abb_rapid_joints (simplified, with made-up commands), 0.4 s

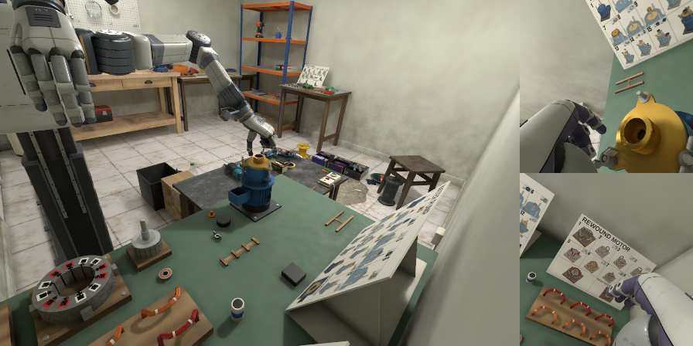R joints 141 -2 -111 103 -80 66 -79, 440 115 429, 0 0 -100, 100 0 0, 96, tips 15 -12 123, 21 106 124, 4 106 125, -13 107 122, -28 104 102. L joints 80 118 -106 124 34 -49 69, 310 598 193, -1 14 -99, -78 -62 -9, 50, tips 15 -2 124, 15 -91 125, 7 -43 75, -10 -40 66, -21 -39 60. Torso joints 747. Base. Camera 920 115 537, -69 54 -48, 59 81 6
T_ROB_R: MoveAbsJ [141.3,-2.3,-111.2,103.5,-80.4,65.7,-78.9], v10, fine, tool0;
T_ROB_R: g_MoveTo 96.0;
T_ROB_R: Set_thumb [15.0,-12.1,123.1];
T_ROB_R: Set_index [21.1,105.7,124.2];
T_ROB_R: Set_middle [4.0,106.3,125.3];
T_ROB_R: Set_ring [-12.5,106.7,121.6];
T_ROB_R: Set_little [-28.1,104.4,102.2];
T_ROB_L: MoveAbsJ [80.0,118.5,-105.9,123.9,33.8,-48.5,69.0], v10, fine, tool0;
T_ROB_L: g_MoveTo 50.0;
T_ROB_L: Set_thumb [14.9,-2.0,124.0];
T_ROB_L: Set_index [15.1,-90.9,125.1];
T_ROB_L: Set_middle [6.7,-43.1,74.9];
T_ROB_L: Set_ring [-9.5,-40.1,66.1];
T_ROB_L: Set_little [-21.4,-38.7,60.0];
Set_torso [747.2];
Set_base [0.0,0.0,0.0];

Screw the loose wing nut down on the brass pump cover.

T_ROB_R: Set_ring [-12.6,106.7,121.6];
T_ROB_L: MoveAbsJ [78.7,120.7,-102.5,125.0,39.3,-47.9,65.6], v40, fine, tool0;
T_ROB_L: g_MoveTo 50.2;
T_ROB_L: Set_thumb [14.8,-2.3,123.9];
T_ROB_L: Set_index [14.6,-90.9,124.9];
T_ROB_L: Set_middle [6.7,-43.0,74.9];
T_ROB_L: Set_ring [-9.5,-40.1,65.5];
T_ROB_L: Set_little [-20.9,-39.5,59.5];
Set_base [-0.1,0.0,0.0];
